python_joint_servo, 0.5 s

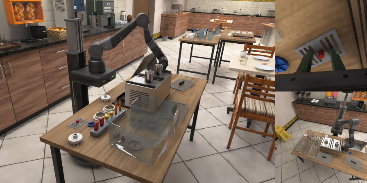R joints -29 63 77 10 47 -139, 529 222 17, -17 5 -98, -33 -94 0, 38. Torso joints 455. Base. Camera 1065 -1348 714, -38 83 -42, 90 43 4
arm.servo_j([-0.511, 1.098, 1.352, 0.178, 0.817, -2.427])
arm.gripper.move(0.038)
torso.move(0.455)
base.move(0.000, 0.000, 0.000)

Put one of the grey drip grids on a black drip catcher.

arm.servo_j([-0.512, 1.100, 1.352, 0.178, 0.816, -2.426])
arm.gripper.move(0.000)
